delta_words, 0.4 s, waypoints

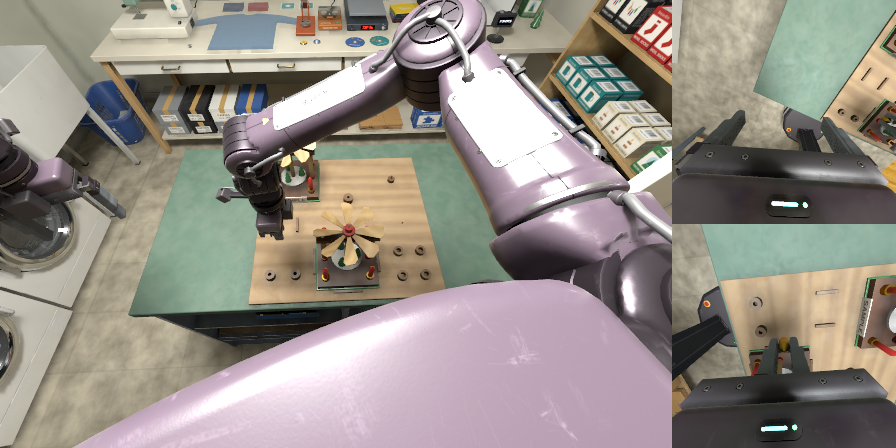R -138 575 327, 0 100 0, -4 0 100, 16. L -455 411 253, 0 100 0, 92 0 39, 110. Base. Head -23 59. Camera 734, 0 85 52, 100 0 0

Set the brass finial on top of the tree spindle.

R right 122 up 83 near 10 tipaway 0 close 16 L right 0 tipaway 0 B500500500 E501500
